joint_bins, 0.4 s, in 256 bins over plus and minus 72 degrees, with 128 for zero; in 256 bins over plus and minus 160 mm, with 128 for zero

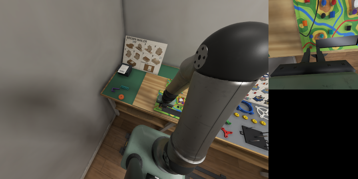R joints -31 19 -17 145 19 18 -3, 328 76 69, 0 0 -100, -1 -100 0, 22. Torso joints 526. Base. Camera -3 176 724, 51 20 -84, 37 -93 0

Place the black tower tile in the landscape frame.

161 125 128 130 126 128 98 50 128 128 128 128
